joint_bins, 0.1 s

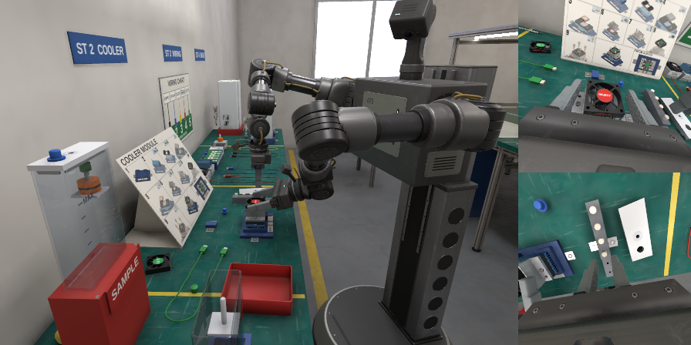R joints 107 26 -115 115 -68 7 12, 475 -190 81, 0 0 -100, -26 -97 0, 24. L joints 94 4 -131 121 -16 -85 -34, 526 -21 90, 87 -37 -33, -38 -92 5, 80. Torso joints 652. Base. Camera 701 826 506, -21 -91 -35, -97 22 -1

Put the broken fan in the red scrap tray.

129 129 128 129 127 129 128 56 118 138 147 129 119 136 114 186 128 128 128 128
